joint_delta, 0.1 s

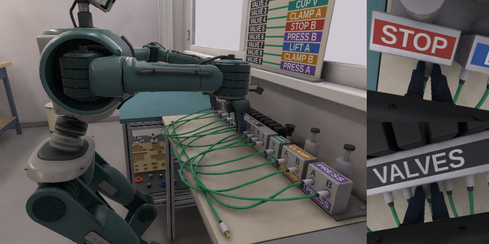R joints 88 11 -96 79 -102 80 -111, 529 -2 857, 20 0 -98, 1 -100 1, 12. L joints 90 53 -99 95 81 -73 43, 528 284 857, 21 0 -98, 0 -100 0, 12. Torso joints 331. Base. Camera 141 -765 1184, 20 92 -34, 98 -22 0

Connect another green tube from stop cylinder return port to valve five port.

R498490501466500493478488 L496483503468502505486488 B500500500
